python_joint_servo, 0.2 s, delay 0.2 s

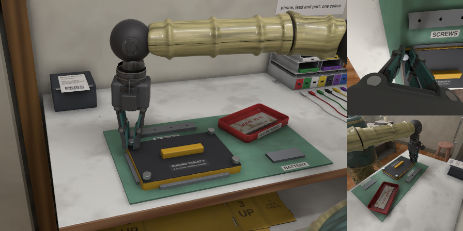R joints 109 18 82 96 -72 -86 96, 701 110 50, 0 0 -100, -34 -94 0, 13. Torso joints 394. Camera -30 285 513, 82 -31 -47, -33 -94 5
arm.servo_j([1.900, 0.313, 1.431, 1.670, -1.261, -1.502, 1.674])
arm.gripper.move(0.013)
torso.move(0.394)

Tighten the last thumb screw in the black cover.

arm.servo_j([1.969, 0.301, 1.346, 1.668, -1.197, -1.438, 2.488])
arm.gripper.move(0.007)
torso.move(0.393)
